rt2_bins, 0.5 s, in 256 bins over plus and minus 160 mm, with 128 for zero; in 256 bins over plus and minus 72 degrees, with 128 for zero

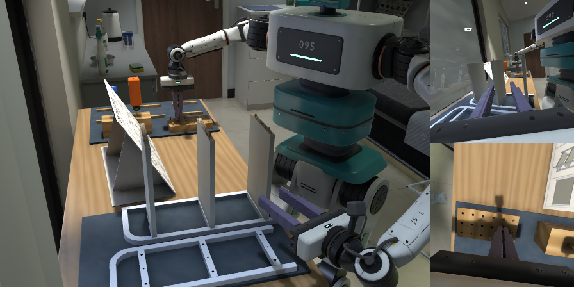R 106 -622 62, 0 0 -100, 88 -47 0, 4. L 456 169 198, -17 -99 0, -99 17 1, 45. Base. Camera 1042 621 675, -61 -67 -43, -74 68 0

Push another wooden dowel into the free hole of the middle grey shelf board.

0 140 146 167 129 128 128 254 128 128 128 128 128 128 166 128 128 128
